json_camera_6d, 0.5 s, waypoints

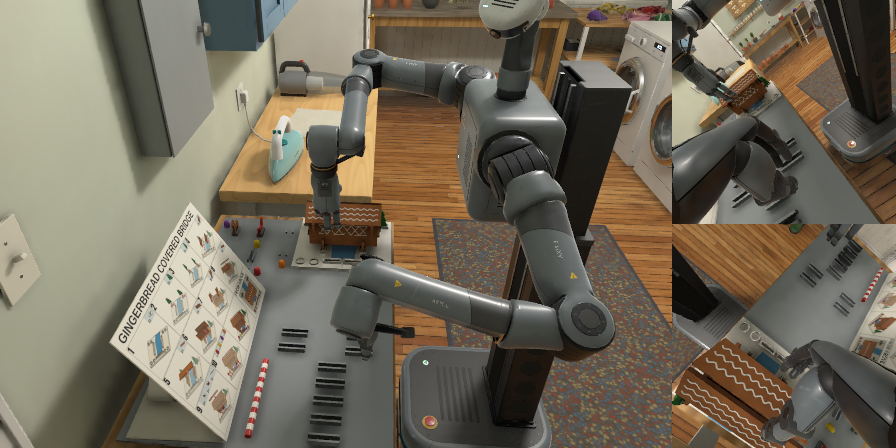R -5 -41 1296, 7 25 96, -5 97 -25, 73, tips 16 2 124, 28 91 125, 6 91 125, -13 40 66. L 61 246 992, 2 82 57, -9 57 -82, 22, tips 17 -27 123, 25 -66 125, 6 -66 124, -13 -40 66. Base. Camera 1638, -1 -83 -56
{"right": {"position": [-0.005, -0.041, 1.296], "rotation": [0.996, 0.027, -0.084, -0.047, 0.967, -0.251], "gripper": 0.073, "thumb": [0.016, 0.002, 0.124], "index": [0.028, 0.091, 0.125], "middle": [0.006, 0.091, 0.125], "ring": [-0.013, 0.040, 0.066]}, "left": {"position": [0.061, 0.246, 0.992], "rotation": [0.996, 0.035, -0.085, -0.089, 0.569, -0.818], "gripper": 0.022, "thumb": [0.017, -0.027, 0.123], "index": [0.025, -0.066, 0.125], "middle": [0.006, -0.066, 0.124], "ring": [-0.013, -0.040, 0.066]}, "base": [0.000, 0.000, 0.000]}

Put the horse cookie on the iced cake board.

{"right": {"position": [-0.005, -0.099, 1.255], "rotation": [0.996, 0.027, -0.085, -0.048, 0.967, -0.251], "gripper": 0.073, "thumb": [0.017, 0.001, 0.124], "index": [0.028, 0.091, 0.125], "middle": [0.006, 0.091, 0.125], "ring": [-0.013, 0.040, 0.066]}, "left": {"position": [0.061, 0.246, 0.992], "rotation": [0.996, 0.035, -0.084, -0.089, 0.569, -0.818], "gripper": 0.022, "thumb": [0.017, -0.027, 0.123], "index": [0.026, -0.065, 0.125], "middle": [0.006, -0.066, 0.124], "ring": [-0.013, -0.041, 0.066]}, "base": [0.000, 0.000, 0.000]}
